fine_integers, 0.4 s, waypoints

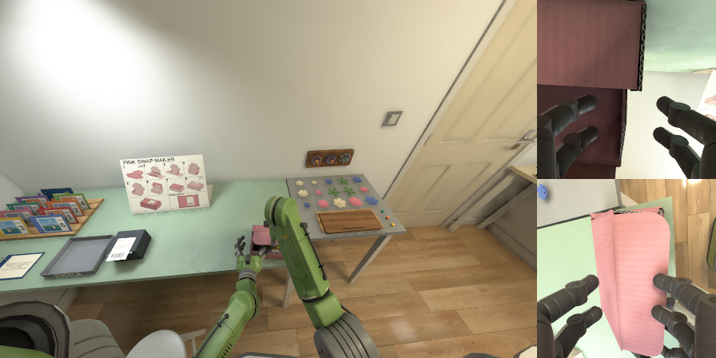R 510 -7 186, 34 1 -94, -94 -2 -34, 54, tips 19 -35 147, 18 35 147, -18 35 146, -18 -35 146. L 512 101 101, 97 5 -23, -6 100 -3, 59, tips 18 38 146, 18 -38 147, -18 -38 146, -18 38 147. Base. Camera 117 6 802, 75 5 -66, 6 -100 0
50968,-738,18559,-20516,20055,-3549,5410,1875,-3515,14675,1842,3495,14717,-1842,3451,14619,-1842,-3471,14636,51237,10143,10147,-781,18061,128,5944,1829,3764,14642,1842,-3780,14671,-1842,-3800,14639,-1842,3765,14679,0,0,0

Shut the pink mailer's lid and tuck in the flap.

50898,-700,18577,-20512,20046,-3561,5458,1876,-3515,14680,1842,3507,14651,-1842,3473,14606,-1842,-3474,14712,46645,13099,12303,1629,19642,1669,9095,1829,5532,14645,1842,-5522,14676,-1842,-5542,14645,-1842,5505,14685,9,1,0
